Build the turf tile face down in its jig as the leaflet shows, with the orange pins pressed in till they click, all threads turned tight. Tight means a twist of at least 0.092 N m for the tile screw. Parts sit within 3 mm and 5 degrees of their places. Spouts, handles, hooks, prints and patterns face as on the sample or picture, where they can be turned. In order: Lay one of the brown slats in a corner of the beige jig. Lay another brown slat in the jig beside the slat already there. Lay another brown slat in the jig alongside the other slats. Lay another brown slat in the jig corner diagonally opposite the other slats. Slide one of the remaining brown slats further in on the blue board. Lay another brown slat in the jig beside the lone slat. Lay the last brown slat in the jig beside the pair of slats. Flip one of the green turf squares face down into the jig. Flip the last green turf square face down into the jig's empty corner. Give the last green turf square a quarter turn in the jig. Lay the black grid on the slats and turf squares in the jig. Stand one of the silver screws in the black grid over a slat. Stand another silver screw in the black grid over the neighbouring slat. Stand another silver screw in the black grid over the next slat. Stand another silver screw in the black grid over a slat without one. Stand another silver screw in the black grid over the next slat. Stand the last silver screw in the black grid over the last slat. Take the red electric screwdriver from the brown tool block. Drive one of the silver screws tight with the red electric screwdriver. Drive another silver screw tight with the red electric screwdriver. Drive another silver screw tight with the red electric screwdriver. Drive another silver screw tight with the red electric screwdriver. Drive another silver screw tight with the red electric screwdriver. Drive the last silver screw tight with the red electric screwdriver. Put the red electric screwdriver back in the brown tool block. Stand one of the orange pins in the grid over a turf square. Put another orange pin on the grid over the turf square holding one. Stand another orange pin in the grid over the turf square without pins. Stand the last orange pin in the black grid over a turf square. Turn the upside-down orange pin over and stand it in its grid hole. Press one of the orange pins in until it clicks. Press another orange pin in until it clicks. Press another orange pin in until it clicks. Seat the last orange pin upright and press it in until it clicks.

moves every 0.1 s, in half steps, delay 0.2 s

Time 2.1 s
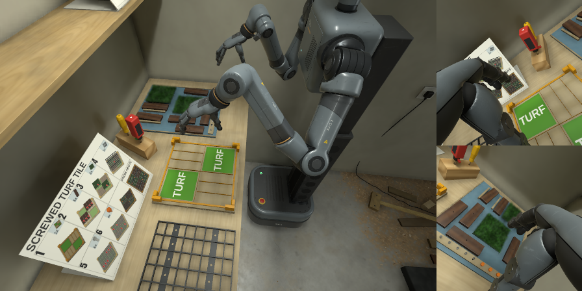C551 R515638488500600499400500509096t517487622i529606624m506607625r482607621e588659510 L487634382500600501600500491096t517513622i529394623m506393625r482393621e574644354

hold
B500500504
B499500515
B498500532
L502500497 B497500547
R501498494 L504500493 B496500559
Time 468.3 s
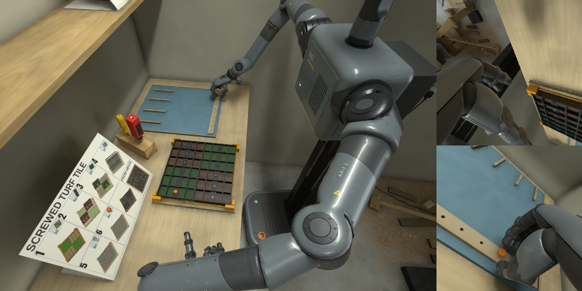C551 R503705510496600500401496511024t517526623i525567624m506567625r487540566e580588523 L490672298498524597423438514094t517508623i529399625m506397625r487460567e547601280

R487512502
R487518499
R492520498
R496518500
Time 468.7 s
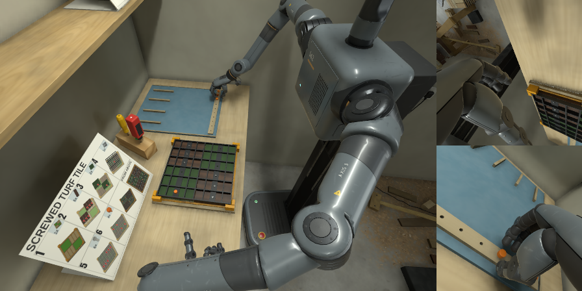C551 R502706511495600500401495511024t517526623i525567624m506567625r487540566e580589523 L490672298498524597423438514094t517508623i529399625m506397625r487460567e547601280

R500514500
hold
hold
hold
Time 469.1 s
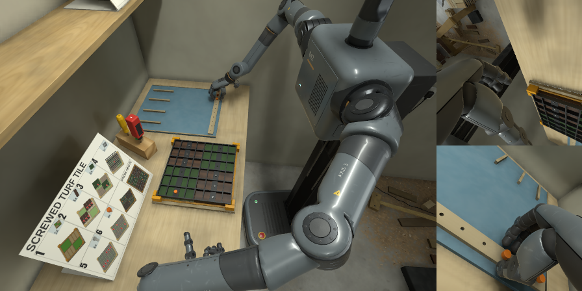C551 R500710510496600500401496511024t517526623i525567624m506567625r487540566e580594522 L490673298498524597423438514094t517508623i529399625m506397625r487460567e547601280

hold
Rt500504500i500496500m500495500
hold
Rt500504500m500495500
Rt500504500i500496500m500495500
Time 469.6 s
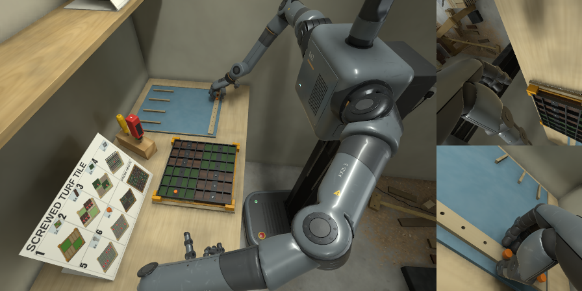C551 R501710510495600500401495511021t517528623i525566624m506565625r487540566e580594522 L490673298498524597423438514094t517508623i529399625m506397625r487460567e547601280

Ri500496500m500495500
Rt500504500m500495500
Rt500504500i500496500m500495500
Ri500496500m500495500
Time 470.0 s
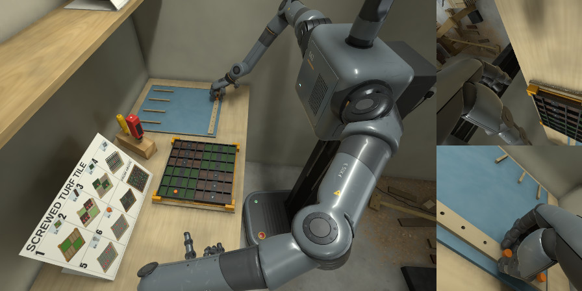C551 R501710510495600500401495511011t517532623i525561624m506559625r487540566e580594522 L490672298498524597423438514094t517508623i529399625m506397625r487460567e547601280

Rt500499500i500496500m500499500
Rt500503499i500499500m500498499
Rt501510497i500497498m500496497r500500498
Rt501515496i500496498m500494497r500500497
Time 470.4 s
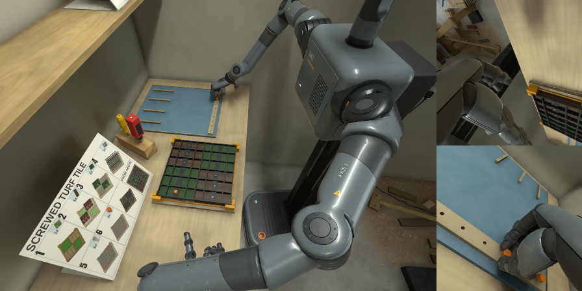C551 R500710510495600500401495511008t517533624i524558625m506556625r487540566e580594522 L490673298498524597423438514094t517508623i529399625m506397625r487460567e547601280

Rt501511497m500495498
Rm500495498r500500497
Ri500494498r500500497
Rt500509497
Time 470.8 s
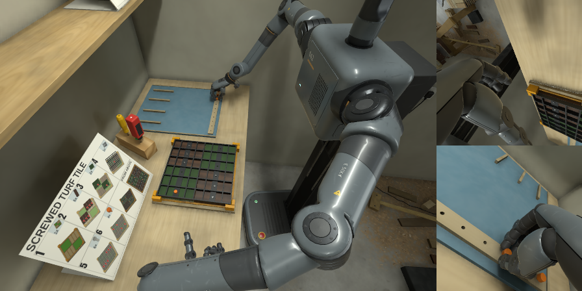C551 R501710510495600500401495511005t517536623i525559624m506555625r487540564e580594522 L490672298498524597423438514094t517508623i529399625m506397625r487460567e547601280

Rr500500497
R500496500
R500488500e493482500
R498474499t501510497r500501498
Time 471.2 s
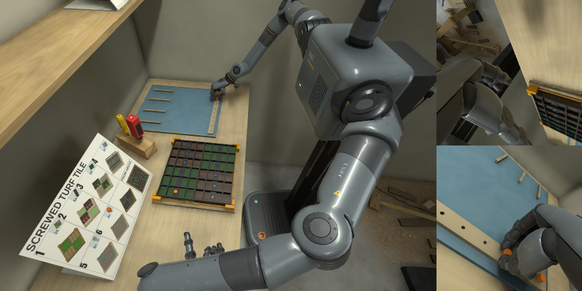C551 R501710510495600500401495511005t517536623i525559624m506555625r487540560e580594522 L490673298498524597423438514094t517508623i529399625m506397625r487460567e547601280

R497456494
R491448472m500494497r500501498
R481448441r500501499
R476460417t501511496r500501499
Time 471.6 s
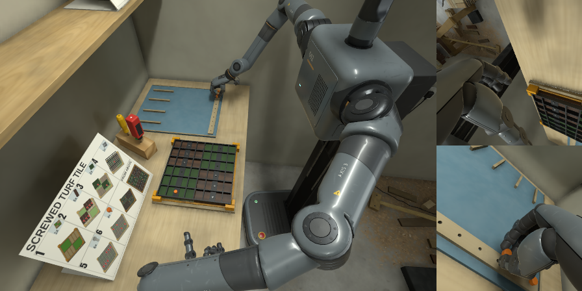C551 R500703509495600500401495511005t517536623i525559624m506555625r487541558e578588523 L490672298498524597423438514094t517508623i529399625m506397625r487460567e547601280

R476478405r500501499
R475492400t501512496r500501499
R473498399i499493498
R473500399
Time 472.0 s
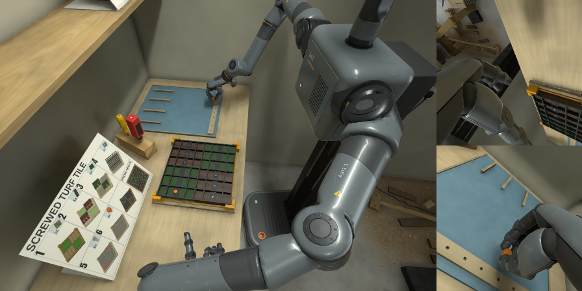C551 R495696491495600500401495511004t517536623i525559624m506555624r486542557e575584522 L490673298498524597423438514094t517508623i529399625m506397625r487460567e547601280

R473500399498500499500m500493497e460558489
R471498398e453560482
R471498398501500498500e451566476
R473500399e448566470
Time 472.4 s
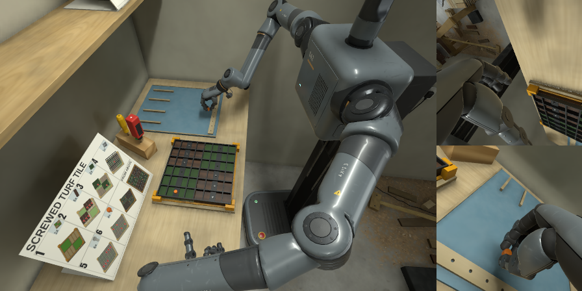C551 R488696469496600500401496511004t517536623i525559624m506555624r486543556e568596521 L490672298498524597423438514094t517508623i529399625m506397625r487460567e547601280

R472500401t501513496e445562464
R472500401
R471498398
R471498398t501514495i499493497
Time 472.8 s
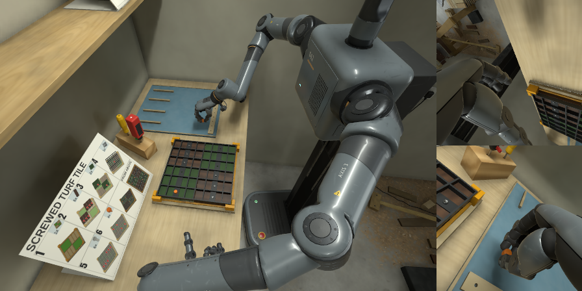C551 R482696447496600500401496511004t517536623i525558624m506555625r486543556e556609514 L490673298498524597423438514094t517508623i529399625m506397625r487460567e547601280

R471500398500500500500e443550435
R473500399e443542430
R472500401e448536426
R472500401498500499500e451532421
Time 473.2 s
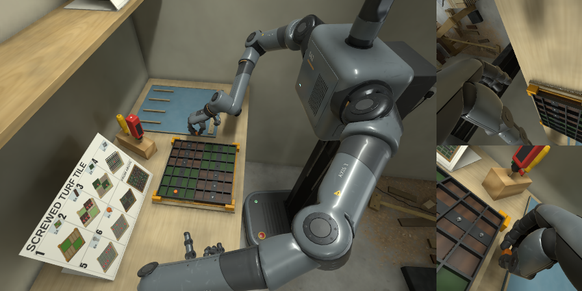C551 R476696427496600501401496510004t517536623i525558624m506555625r486543556e544622502 L490672298498524597423438514094t517508623i529399625m506397625r487460567e547601280

R473498399e454528416
R473498399e456524412
R473500399500500500500e461518408
R475504407e469512410
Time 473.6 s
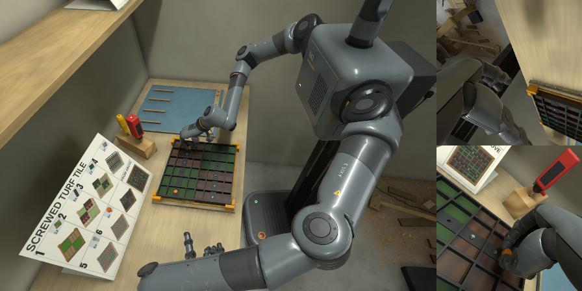C551 R470695403497600500401497510004t517536623i525559624m506555625r486543556e533629484 L490673298498524597423438514094t517508623i529399625m506397625r487460567e547601280

R480512419
R486520436
R493522457
R497516477
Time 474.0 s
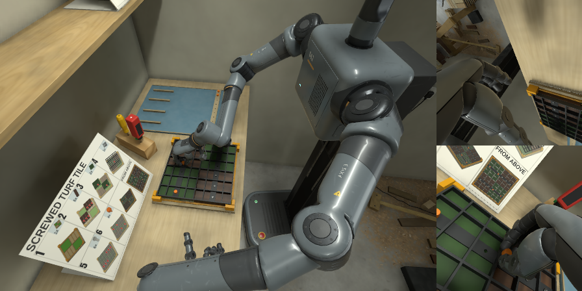C551 R464697383497600501401497510004t517536623i525559624m506555625r486543556e526632465 L490673298498524597423438514094t517508623i529399625m506397625r487460567e547601280

R500506493
hold
hold
R499504502
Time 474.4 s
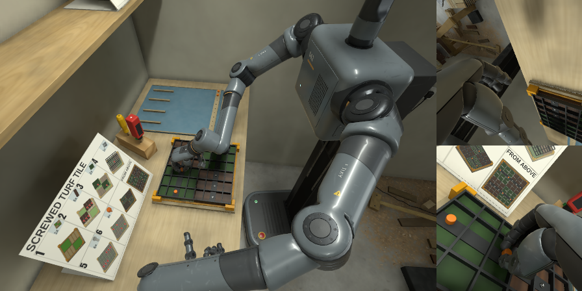C551 R464700379497600501401497510004t517536623i525559624m506555625r486543556e526634458 L490673298498524597423438514094t517508623i529399625m506397625r487460567e547601280

R496508502
R495510501
R495510504
R498510503
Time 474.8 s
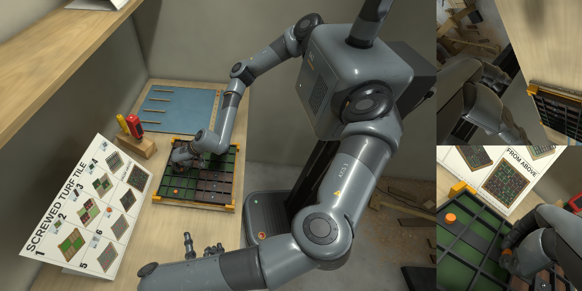C551 R463701379497600501401497510004t517536623i525559624m506555625r486543556e526634458 L490673298498524597423438514094t517508623i529399625m506397625r487460567e547601280

R499508502
R500506500
R500504500
R500504500
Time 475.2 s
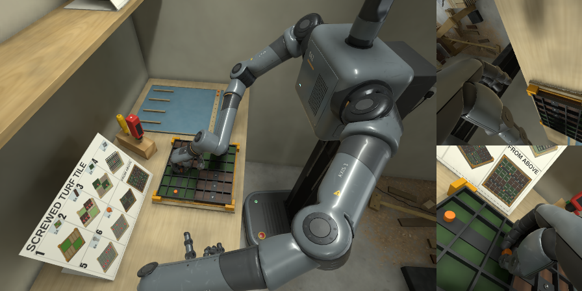C551 R463703379497600501401497510004t517536623i525559624m506555625r486543556e526635458 L490673298498524597423438514094t517508623i529399625m506397625r487460567e547601280

hold
hold
R502504501t502516494i499491497m500492496
R502506501t503522491i499488495m500489494
R502510501i499487495
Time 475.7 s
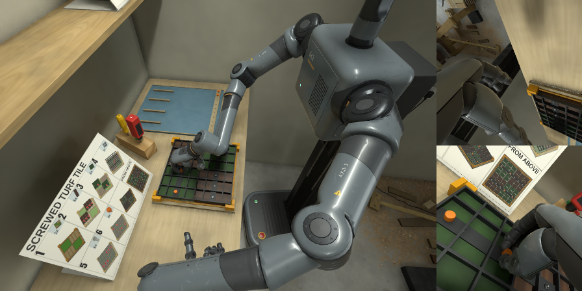C551 R463703379497600500401497510004t517536623i525559624m506555625r486543556e527635457 L490672298498524597423438514094t517508623i529399625m506397625r487460567e547601280

R502510501t503522491m500489494
R502510501
R502512501t503522491m500490495
hold
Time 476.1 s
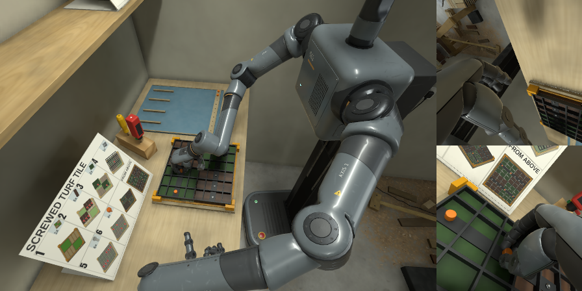C551 R463704379496600500401496510002t517537623i525558624m506554624r486543556e527635457 L490672298498524597423438514094t517508623i529399625m506397625r487460567e547601280

hold
R501508503
R499506502
hold
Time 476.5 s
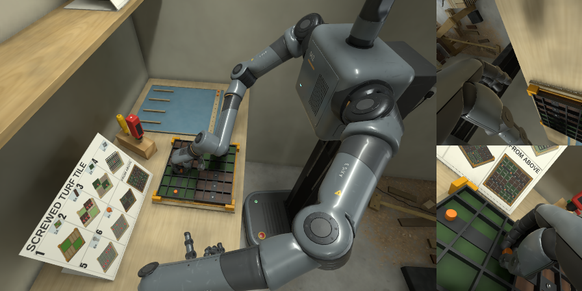C551 R463704379496600500401496510002t517537623i525558624m506553623r486543556e527635457 L490672298498524597423438514094t517508623i529399625m506397625r487460567e547601280

hold
hold
Rt501512496i499493498m500495498
Rt500499500i500499500m500499500
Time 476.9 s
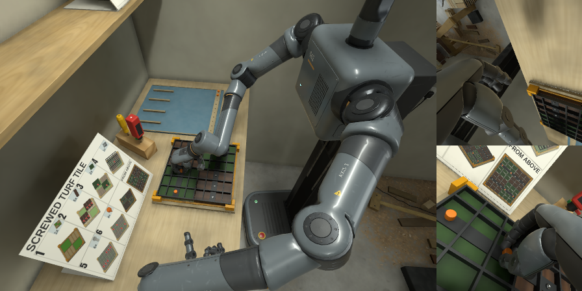C551 R463704379496600500401496510002t517537623i525558624m506553623r486543556e527635457 L490672298498524597423438514094t517508623i529399625m506397625r487460567e547601280

R502506501i500501500m500501500
Rt500499500i500501500m500502500
Rt500499500i500502500m500503500
Rt500498500i500503500m500503500
